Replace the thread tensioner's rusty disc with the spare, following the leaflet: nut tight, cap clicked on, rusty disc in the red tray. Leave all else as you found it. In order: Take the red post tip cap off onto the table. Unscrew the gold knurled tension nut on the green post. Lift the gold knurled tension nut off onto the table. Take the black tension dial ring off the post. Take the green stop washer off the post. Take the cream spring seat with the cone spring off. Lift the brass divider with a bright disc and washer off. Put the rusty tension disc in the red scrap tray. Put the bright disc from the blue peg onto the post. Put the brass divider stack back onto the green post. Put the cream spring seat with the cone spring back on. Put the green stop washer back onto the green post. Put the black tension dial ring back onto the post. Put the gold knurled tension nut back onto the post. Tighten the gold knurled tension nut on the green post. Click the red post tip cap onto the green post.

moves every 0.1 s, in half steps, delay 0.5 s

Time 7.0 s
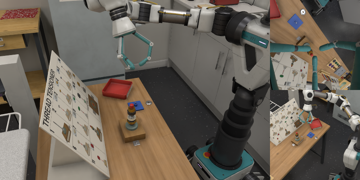C536 R502609424527593475559464428027t500481667i517510667m483510667e507578522

R494496463516494524500e511450442
R494494474515494521500e512460455
R495494481510496517500e507468466
R497494486508498512500e507476477
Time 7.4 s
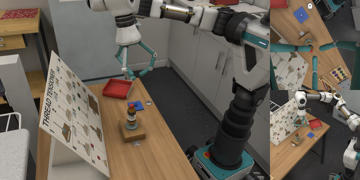C536 R501611414513599490569484429027t500481667i517510667m483510667e507565506

hold
hold
R503498499501500503500
hold
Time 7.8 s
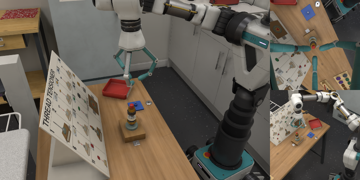C536 R498610410502600498572497431027t500481667i517510667m483510667e509557498

hold
R502508494500498500500
R500522489
R500536485500496500500
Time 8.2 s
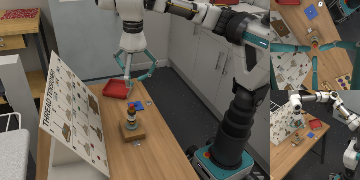C536 R498610410500600500572500431027t500481667i517510667m483510667e510555496

R499546480
R498550478500496500500
R498552478
R499546482500496500500
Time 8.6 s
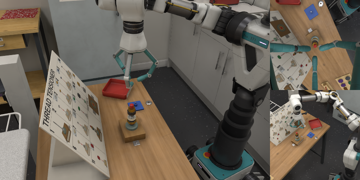C536 R498612409500600500573500431027t500481667i517510667m483510667e510556495

R499538487
R499522491
hold
hold
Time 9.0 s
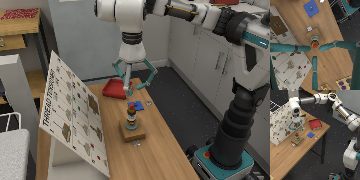C536 R497620406500600500574500433027t500481667i517510667m483510667e509560493

hold
hold
R503512499
R503526499
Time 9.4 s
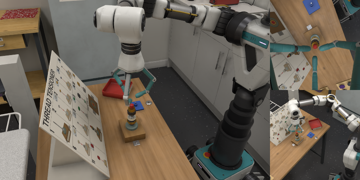C536 R497625404500600500575500434027t500481667i517510667m483510667e508562492

R503538499
R503540499
R504538500
R504532502
R502520501
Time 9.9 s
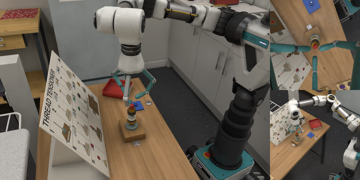C536 R497627404500600500575500434027t500481667i517510667m483510667e508563492

hold
R503502499
hold
hold
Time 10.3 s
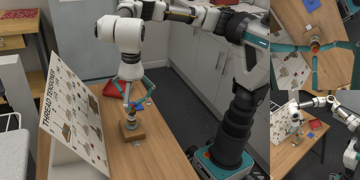C536 R497633404500600500575500434027t500481667i517510667m483510667e507567492

hold
Rt500505500i496498500m504498500
hold
Rt500505500i496498500m504498500
Rt500505500i496498500m504498500
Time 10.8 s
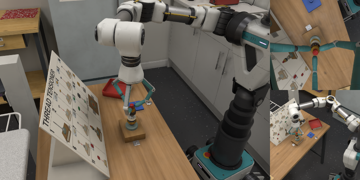C536 R496635404500600500575500434027t500481667i517510667m483510667e507567492

Rt500505500i496498500m504498500
Rt500505500i499500500m504498500
Rt500499500m504498500
Rt500503498i496497498m503498498
Rt500509494i489493494m509495494
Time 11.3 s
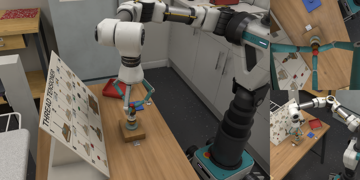C536 R497635404500600500575500434016t500486667i513507667m487507667e507567492

Rt500511493i487492492m511494492
hold
hold
Rt500509495i488495494
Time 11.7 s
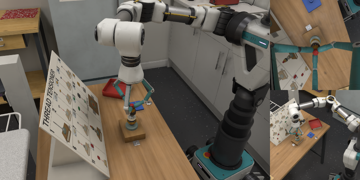C536 R497635404500600500575500434012t500488668i512507668m490506668e507567492

Rm510493494
hold
Rt500510494i486494492m512492492
Rt500512493i485493491m513492491
Rt500513492i483492490m515491490
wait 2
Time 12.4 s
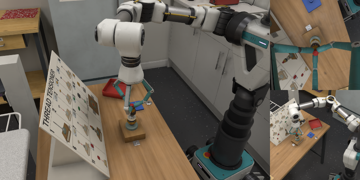C536 R497635404500600500575500434008t500491666i511505667m491505666e507567492

R503490497
R503484497
R503480497
R503480499
R503476497t500510495i486494492m513491491
R505472493t500507496i489495494m511493493
R512472475i489495494
R519480454t500508496
R528496421
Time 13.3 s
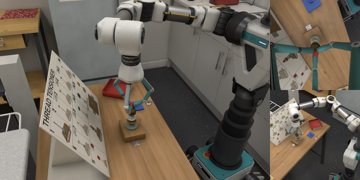C536 R497633404500600500575500434008t500491666i510505666m491506666e507566492

R535512398
R541534385
R542556387
R535584409
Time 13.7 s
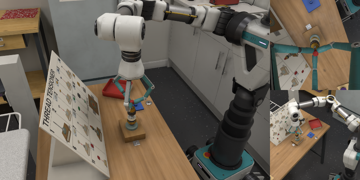C536 R498629401500600500575500434009t500491666i510506667m490505666e508564489

R524608436
R514620465
R508620486
R504606495
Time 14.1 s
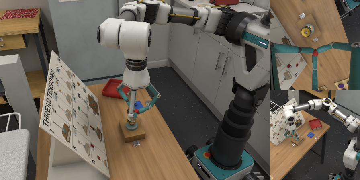C536 R503633384501600501575500434009t500491666i510506667m490505666e512567472

R504590500
R503566499
R504544500
R503524499
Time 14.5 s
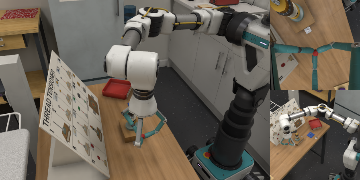C536 R506652376501600501575500434009t500491666i510506667m490505666e514576464

R504510502499500502500
hold
R503498499
hold
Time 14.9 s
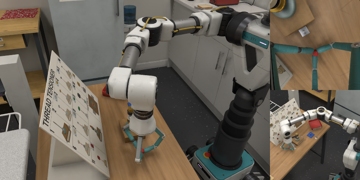C536 R506664375501600500575500434009t500491666i510506667m490505666e513583464

hold
Rt500504498i494497497m506496496
Rt500500501i499500500m501500500
Rt500499500i501500500m500501500
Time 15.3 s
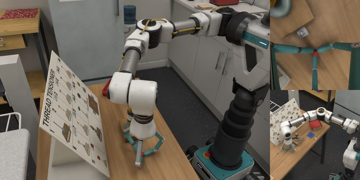C536 R506666375500600500575500434009t500491666i510506667m490505666e513583464

Rt500498500i501500500m499501500
Rt500498499i501500499
Rt500497500i502501500m498501500
Rt500494501i505502500m496502500
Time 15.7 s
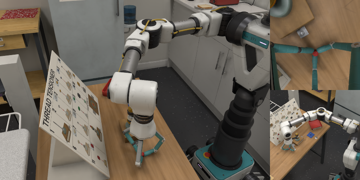C536 R506666375500600500575500434011t500490667i510507667m489506667e513583464

Ri504502500m496503500
Rt500495501m498502500
Rt500496501
R502502501
